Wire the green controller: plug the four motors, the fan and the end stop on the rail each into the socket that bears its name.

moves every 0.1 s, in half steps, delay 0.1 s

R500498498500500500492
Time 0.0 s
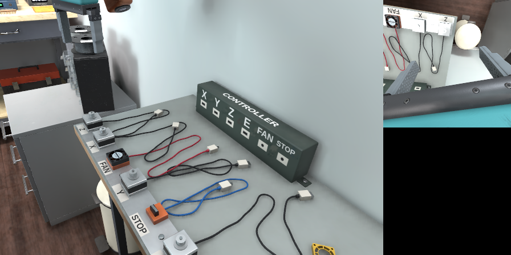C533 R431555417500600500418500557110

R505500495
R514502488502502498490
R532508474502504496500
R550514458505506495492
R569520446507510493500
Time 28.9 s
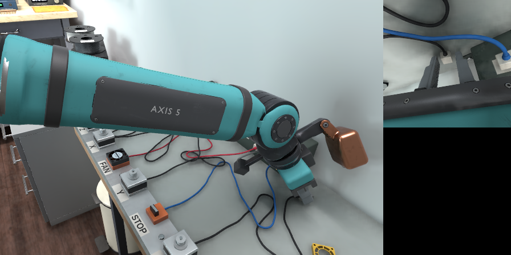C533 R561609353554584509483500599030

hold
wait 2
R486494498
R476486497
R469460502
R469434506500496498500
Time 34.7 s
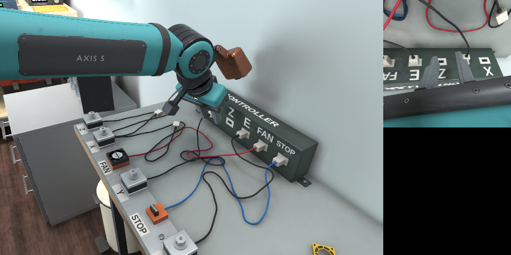C533 R512593402529586542418501557030

R440502531498458502500
R439502533500458502500
R437502532500460502500
R437502534498462504500
R440502531498466504500
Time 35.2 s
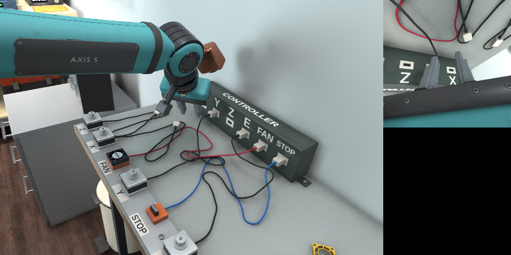C533 R497594411512587547403501524030

R450502526500474502500
R464500518500484500500
R479498509500492500500
hold
hold
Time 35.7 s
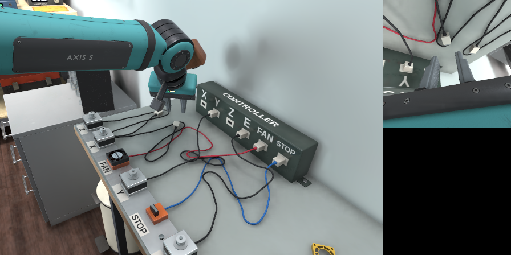C533 R489595415506588548401500511030

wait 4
R500498498
hold
hold
hold
R498508500
R500520502
R499540506
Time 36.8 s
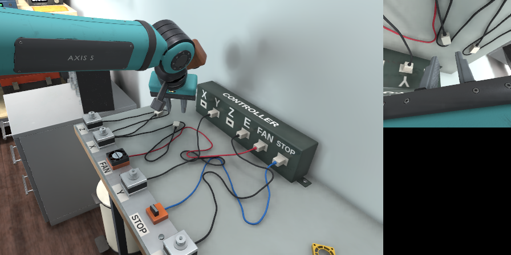C533 R490596415505588548401500511030

R501552510500502500500
R499554510
R499546508
R499532504
R500520502
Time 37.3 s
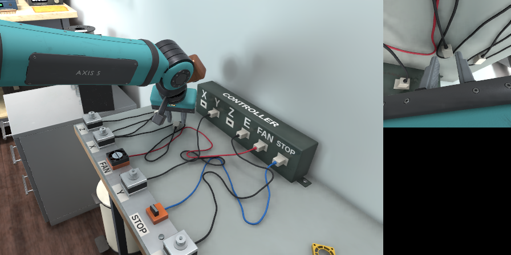C533 R490606417506588548401500512030

hold
R498502500
hold
R498498500500500500470
hold
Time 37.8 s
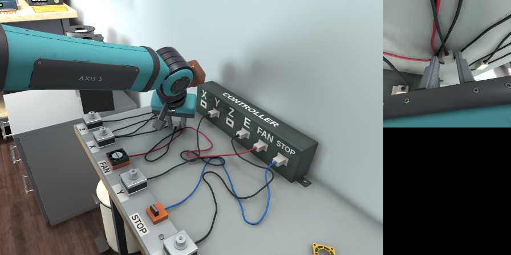C533 R490609417506588548401500512030

hold
hold
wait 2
R502488500
R504476502500502500500
R505466507500512500500
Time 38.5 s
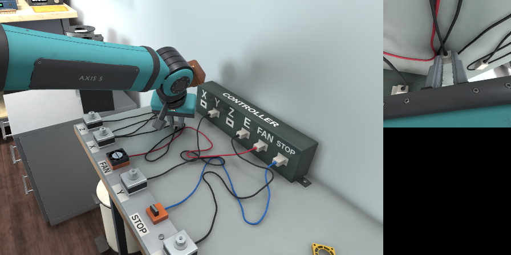C533 R490609417506588548401500512017

R507464509502522500500
R509466511502532498500
R511470511502538498500
R512474514502540498500
R514478516502542498500
